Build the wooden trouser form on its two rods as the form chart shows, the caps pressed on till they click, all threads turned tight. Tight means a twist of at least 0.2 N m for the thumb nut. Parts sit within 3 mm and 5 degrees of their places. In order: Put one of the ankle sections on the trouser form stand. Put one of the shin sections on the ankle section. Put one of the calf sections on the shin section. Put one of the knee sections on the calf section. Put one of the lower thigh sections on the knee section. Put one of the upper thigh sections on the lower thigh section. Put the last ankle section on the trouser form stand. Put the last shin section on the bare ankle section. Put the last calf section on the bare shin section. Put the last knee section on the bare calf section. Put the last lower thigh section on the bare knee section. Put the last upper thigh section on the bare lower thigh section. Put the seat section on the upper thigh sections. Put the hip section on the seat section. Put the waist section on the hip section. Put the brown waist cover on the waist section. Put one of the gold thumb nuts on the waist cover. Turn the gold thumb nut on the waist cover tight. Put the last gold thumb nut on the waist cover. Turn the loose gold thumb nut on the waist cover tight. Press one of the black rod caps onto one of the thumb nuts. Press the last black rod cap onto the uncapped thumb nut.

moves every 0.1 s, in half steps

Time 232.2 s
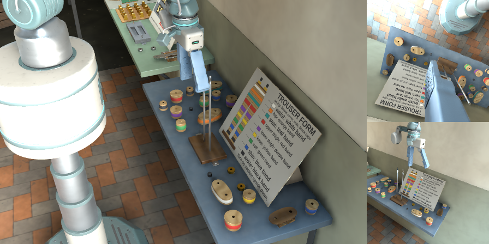C536 R499645497500600500460500592090e436512521

R496498502
B499495500
B498482500
B497466500
B496457500
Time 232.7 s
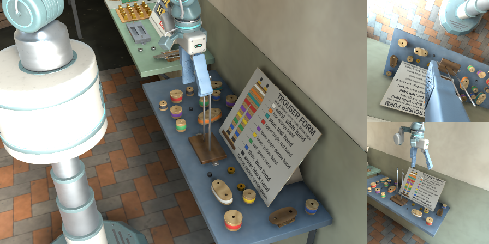C536 R501644488500600500460500592090e438512514

B495457500
B496466500
B498481500
hold
hold
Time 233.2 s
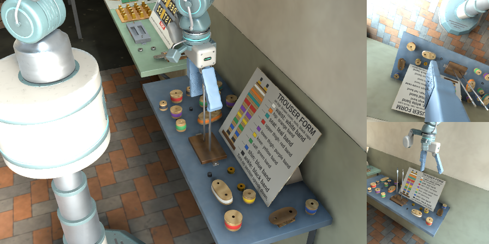C536 R505645477500600500460500592090e441512501

hold
hold
R498498496
R496500502
R495506504e503510501
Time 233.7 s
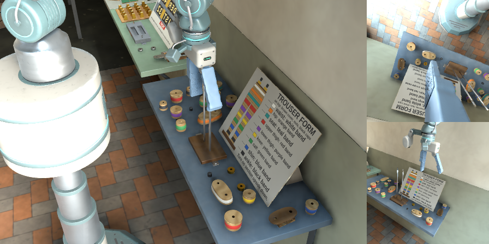C536 R505645476500600500460500592090e442512501

R497516503e502520499
R498524501e502530499
R498530501e502536499
R496536500e502542499
R496544502e504546498
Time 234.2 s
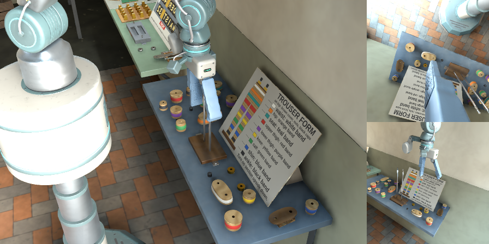C536 R505654477500600500460500592090e442520501

R496550502e507548497
R496552502e510548498
R498544501e505544498
R498538501e502542499
R496536502e500542500
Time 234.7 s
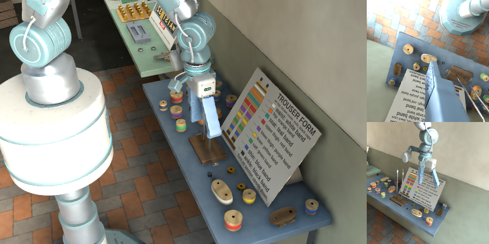C536 R505665477500600500460500592090e443532501

R496536502e500542500
R496538502e502544499
R498542501e504544498
R498542501e504544498
R498538501e502542499
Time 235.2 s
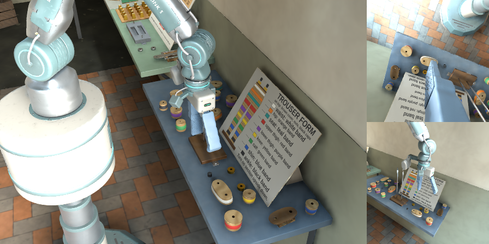C536 R505678477500600500460500592090e443543500

R496536502e500542500
R496538502e502544499
R496540502e502544499
R498538501e502544499
R498540501e502544499
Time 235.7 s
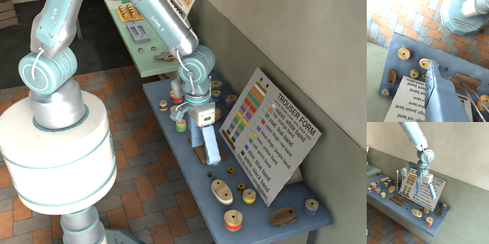C536 R505687477500600500460500592090e443554501

R496540502e502544499
R496542502e504544498
R498538501e502542499
R498536501e500542500
R496538502e500544500
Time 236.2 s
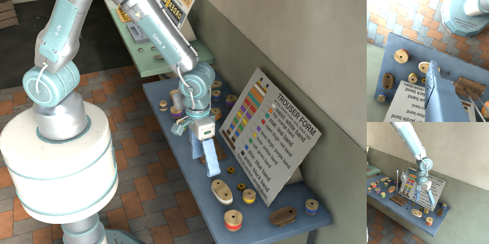C536 R505698477500600500460500592090e443565501

R496544502e504546498
R498544501e504546498
R497542499e502546499
R497540499e500546500
R496542502e502546499
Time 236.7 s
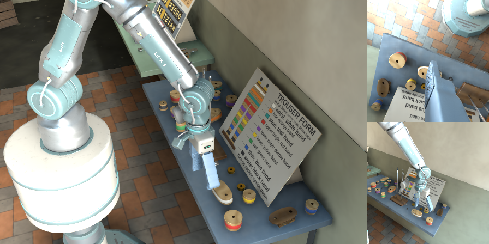C536 R505711477500600500460500592090e443577501

R498540501e502544499
R498538501e502542499
R498538501e502542499
R496536502e500542500
R496530502e496540502
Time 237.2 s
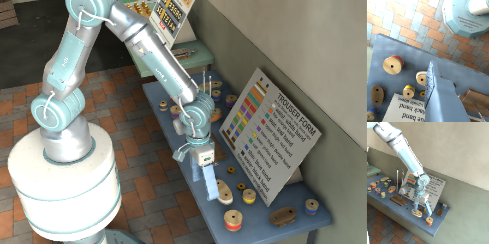C536 R505722477500600500460500592090e443588501

R498520501e495532502
R498512501e498520501
R498506501
hold
hold
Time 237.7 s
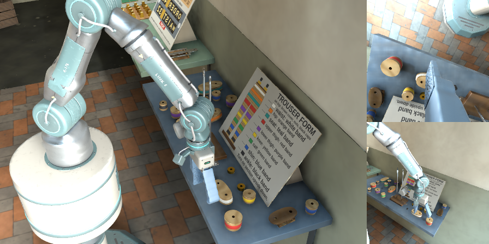C536 R505725477500600500460500592090e442592501

hold
R490500531501488497497
R483502565504476494493
R476504598507464490500
R471506618510454489496
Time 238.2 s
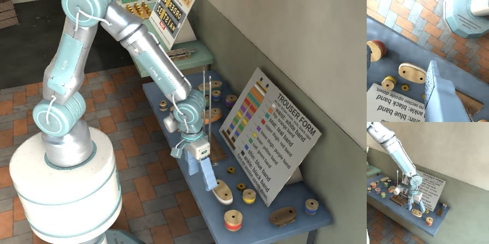C536 R502726492504600504443499582079e439590506

R467506628512450488500
R466506631513450490495
R465506634514450492500
R465504634516450493496
R465504634517450495500
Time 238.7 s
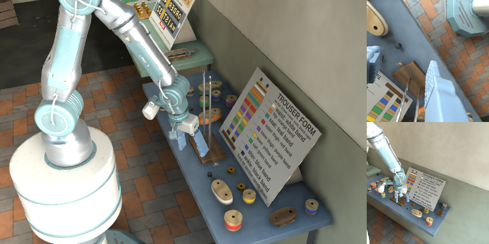C536 R493728526507598517412498548070e433587516

R465504634517448495495
R465506634518448496500
R463504633519450498496
R463504633520450500500
R463504633520448500495
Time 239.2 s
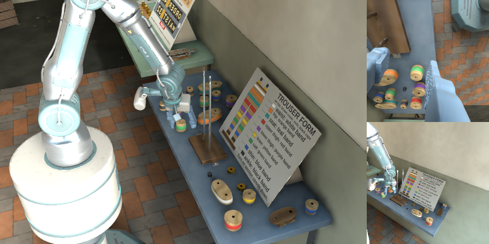C536 R484730560498595532400497504057e435588526

R463504633519448503500
R462504631518450505496
R462502631518450505500
R462502631518448507495
R461502629517448508500
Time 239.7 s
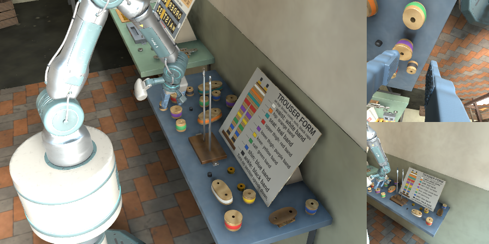C536 R474732595477590538410495458047e442593542

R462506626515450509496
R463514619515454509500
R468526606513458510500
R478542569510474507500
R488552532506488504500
